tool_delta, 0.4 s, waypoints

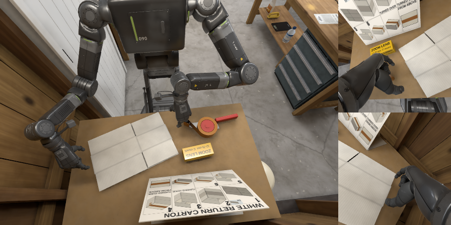R -416 726 146, 10 99 13, 44 7 -89, 49, tips 15 3 124, 15 90 125, 6 44 75, -10 40 66, -22 39 60. L -5 731 343, -27 94 22, -38 -31 87, 49, tips 15 -3 124, 15 -90 125, 6 -43 75, -10 -40 66, -21 -39 60. Base. Camera 874, -4 89 45, 100 4 0

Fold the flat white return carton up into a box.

R445495565491523501500t500500500m500501500r500500500l500500500 L518502550497502497500t500500500m501500500r500500500l500500500 B500500500
